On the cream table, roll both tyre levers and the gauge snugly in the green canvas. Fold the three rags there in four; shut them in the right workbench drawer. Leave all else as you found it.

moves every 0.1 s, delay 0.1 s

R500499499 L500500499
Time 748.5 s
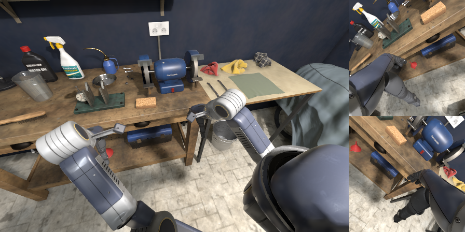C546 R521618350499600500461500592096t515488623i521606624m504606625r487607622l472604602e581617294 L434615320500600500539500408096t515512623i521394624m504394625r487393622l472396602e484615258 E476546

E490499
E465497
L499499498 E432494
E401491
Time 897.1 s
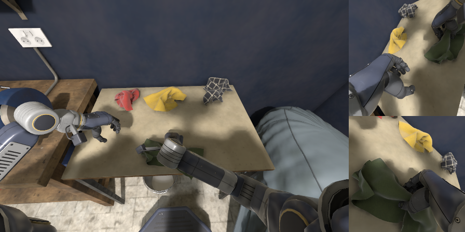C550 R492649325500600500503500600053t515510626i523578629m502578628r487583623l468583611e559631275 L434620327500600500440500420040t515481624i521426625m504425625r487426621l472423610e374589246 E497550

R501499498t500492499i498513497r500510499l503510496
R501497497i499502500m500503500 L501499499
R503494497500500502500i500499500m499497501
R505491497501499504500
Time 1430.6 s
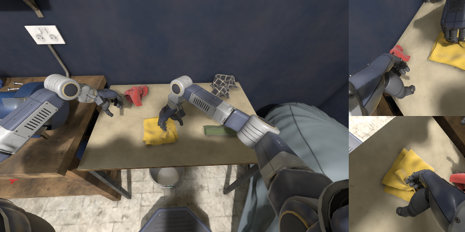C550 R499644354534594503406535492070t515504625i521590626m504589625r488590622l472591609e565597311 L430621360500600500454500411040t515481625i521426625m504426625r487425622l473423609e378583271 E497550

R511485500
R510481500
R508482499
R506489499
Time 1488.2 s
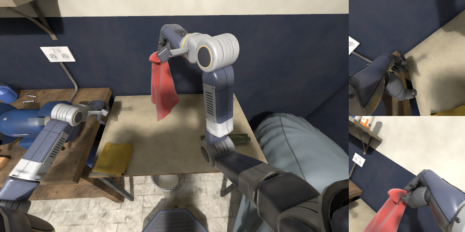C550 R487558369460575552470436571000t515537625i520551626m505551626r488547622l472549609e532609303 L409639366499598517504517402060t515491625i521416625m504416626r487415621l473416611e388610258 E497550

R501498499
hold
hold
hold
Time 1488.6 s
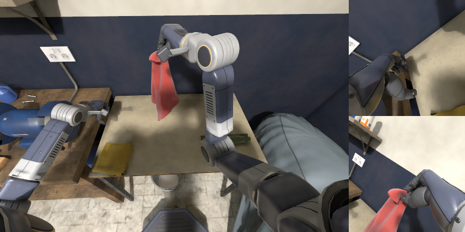C550 R487558369460575552470436571000t515537625i520551626m505551626r488547622l472549609e532609303 L409638366499598517504517402060t515491625i521416625m504416626r487415621l473416611e388610258 E497550

hold
hold
hold
hold
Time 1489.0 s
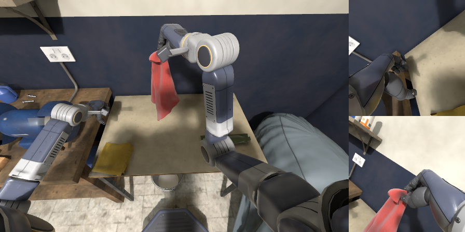C550 R487558369460575552470436571000t515537625i520551626m505551626r488547622l472549609e532609303 L409638366499598517504517402060t515491625i521416625m504416626r487415621l473416611e388610258 E497550

hold
hold
R502499499500499500500 L502498498500500499500i500501500m500501500r500501500l499496499
R503499497500494500500 L507496497501502495500t500496500i500505500m500505500r500505500l499498499
R504499495501489499500 L512495496502505491500l499498499
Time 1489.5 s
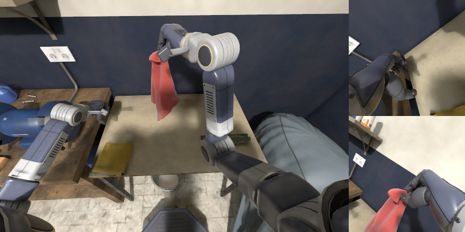C550 R488558369457576549466436568000t515537625i520551626m505551626r488547622l472549609e533609303 L411638366505598518503518402056t515489625i521419625m504419626r487417621l473416611e388610257 E497550

R505499494501487499500 L515494495502506489500l500499499
R505499494501487499500 L515494495501506489500l500501498
R505499495501487499500 L514494495501506489500t500492499i500504499m500502499
R504499495501486500500 L514494495502506489500t500499500i500501500m500500499l500501499
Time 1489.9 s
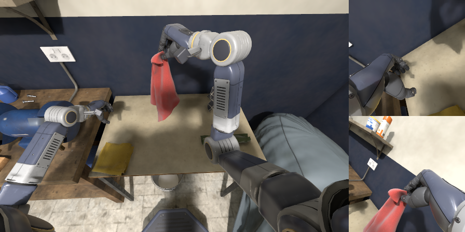C550 R488558367450576542453435560000t515537625i520551626m505551626r488547622l472549609e537608305 L417636364521596519498520402050t515486625i521421625m504421625r487419621l473419610e388611255 E497550

R504499494501486500500 L515494495502506489500i500499500l499500499
R505499494501487499500 L515495495501506489500m500499500
R505499495501487499500 L515495495501506488500e502502499
R504499495501486499500 L514495496502506488500
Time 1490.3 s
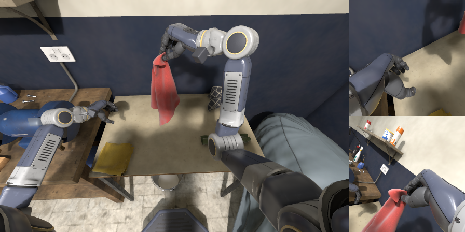C550 R490558364443576531440435547000t515537625i520551626m505551626r488547622l472549609e539606307 L425633362541590518492523403050t515486625i521421625m504421625r487419621l472419609e390613253 E497550

R504499494501486499500 L514495496502506489500
R504499494501487499500 L515495495501505489500
R504499496500487500500 L516496495500501487500
R504499497501487500500 L516497495498496486500
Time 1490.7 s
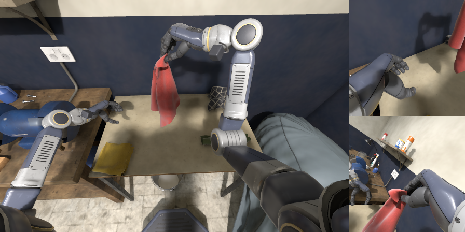C550 R491558362439576521432436535000t515537625i520551626m505551626r488547622l472549609e541603309 L431631361555582517491526404050t515486625i521421625m504421625r487419621l472419609e393617252 E497550

R503499496501488500500 L516498495497493486500
R503499496501488500500 L516499496497493486500
R503499496501487500500 L516498496498493486500e513511492
R503500497501487500500 L516498495497493486500
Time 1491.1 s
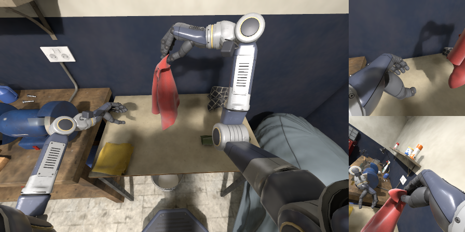C550 R491558361436576511426435520000t515537625i520551626m505551626r488547622l472549609e542600311 L438630359570569520506522403050t515486625i521421625m504421625r487420621l472419609e399622248 E497550

R503500497501487500500 L516498495497493485500
R503499497501488500500 L516499495497493485500
R503499497502488500500 L516499495497493486500
R503499496502487500500 L516499495498493486500
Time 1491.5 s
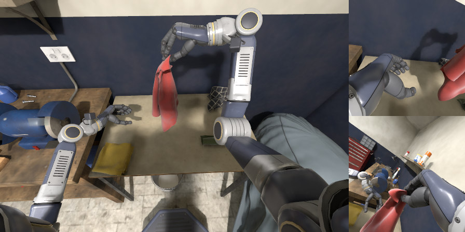C550 R492558359435576499424435502000t515537625i520551626m505551626r488547622l472549609e543595314 L446629357582551526523513403050t515486625i521421625m504421625r487420621l472419609e408628244 E497550

R503499496501487500500 L516499495498493486500
R503499497501488500500e505485507 L516499495497493486500
R502499497501488500500e510485507 L517499495497494486500e525509491
R502499497501488499500e511485506 L516498495498494487500
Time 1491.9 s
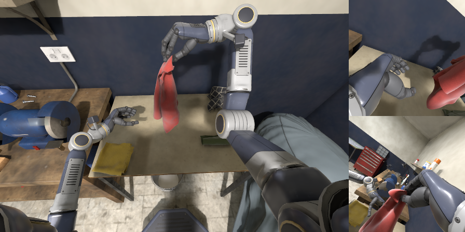C550 R493558358437576487425435487000t515537625i520551626m505551626r488547622l472549609e545589316 L453629356588534533534503406050t515486625i521421625m504421625r487420621l472419609e420633239 E497550

R502500497501493500500 L510499496498496492500
L504499498
hold
R500499499
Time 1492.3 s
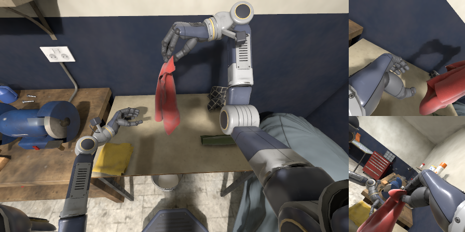C550 R493558358437576485426435483000t515537625i520551626m505551626r488547622l472549609e546587317 L455628356589530535537500407050t515486625i521421625m504421625r487420621l472419609e425635238 E497550

hold
hold
hold
hold
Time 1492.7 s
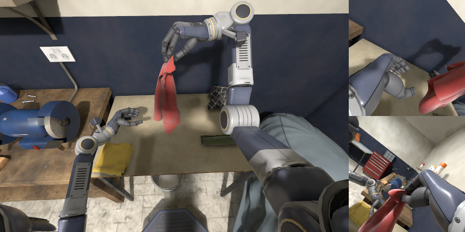C550 R493558358437576485425435483000t515537625i520551626m505551626r488547622l472549609e546587317 L455628356589530535537500407050t515486625i521421625m504421625r487420621l472419609e425635238 E497550

hold
L500499498
R499500499
L501499498
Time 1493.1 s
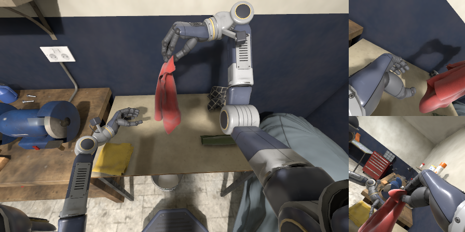C550 R493558358437576486425435483000t515537625i520551626m505551626r488547622l472549609e546587317 L455628356589530535537500407050t515486625i521421625m504421625r487420621l472419609e425635238 E497550

hold
R501499498
hold
hold
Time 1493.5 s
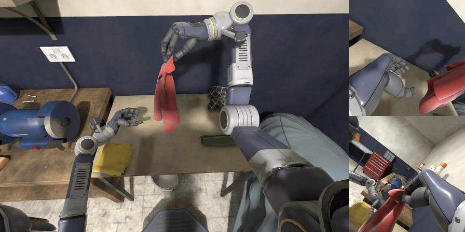C550 R493558358437576485425435483000t515537625i520551626m505551626r488547622l472549609e546587317 L455628355589530535537500407050t515486625i521421625m504421625r487420621l472419609e425635238 E497550

hold
hold
hold
hold
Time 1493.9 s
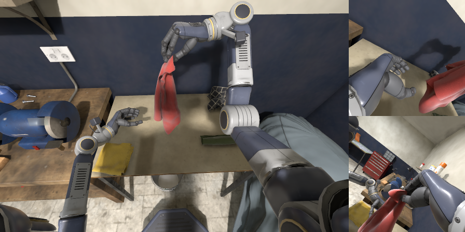C550 R493558358437576485425435483000t515537625i520551626m505551626r488547622l472549609e546587317 L455628355589530535537500407050t515486625i521421625m504421625r487420621l472419609e425635238 E497550

hold
hold
hold
hold
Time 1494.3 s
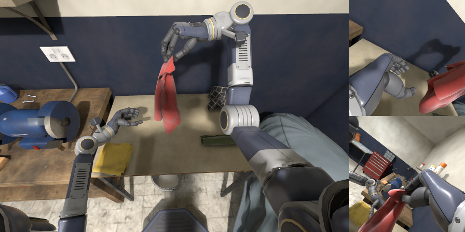C550 R493558358437576485425435483000t515537625i520551626m505551626r488547622l472549609e546587317 L455628355589530535537500407050t515486625i521421625m504421625r487420621l472419609e425635238 E497550

hold
hold
hold
hold
R504502496501496499500 L504500499500507500500
